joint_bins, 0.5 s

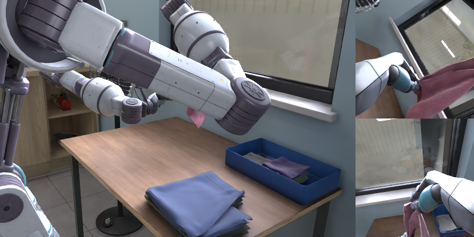R joints 73 28 -53 126 24 -89 100, 665 65 482, 34 58 -74, 93 -34 16, 0, tips 18 45 153, 31 62 155, 6 64 155. L joints 53 49 -82 119 130 76 14, 654 128 264, 83 -55 7, -55 -84 -1, 0, tips 20 -46 155, 30 -64 155, 5 -62 155. Torso joints 537. Base. Camera -205 -988 619, 56 77 -31, 81 -59 2

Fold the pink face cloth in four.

121 137 128 132 130 150 116 0 128 128 128 128 128 128 128 128 128 133 142 124 132 128 118 108 0 128 128 128 128 128 128 128 128 128 128 128 128 128
